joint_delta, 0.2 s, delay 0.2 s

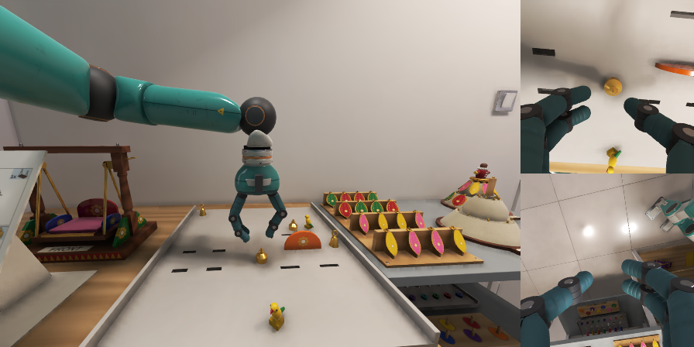R joints 5 146 -4 104 -35 71 56, 363 -407 328, 1 1 -100, -65 76 0, 29, tips 0 -24 145, 12 23 146, -12 23 147. L joints 61 78 -57 114 -96 83 10, 407 315 88, 0 0 -100, 78 -63 0, 34, tips 0 26 145, 12 -25 146, -12 -25 146. Torso joints 477. Base. Head 46 11. Camera 173 67 285, 68 70 -20, 72 -70 0

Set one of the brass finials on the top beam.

R499500500500500500500501t500500500i500500500m500500500 L501480492491483499490501i500500500m500500500 B500500500 E499500
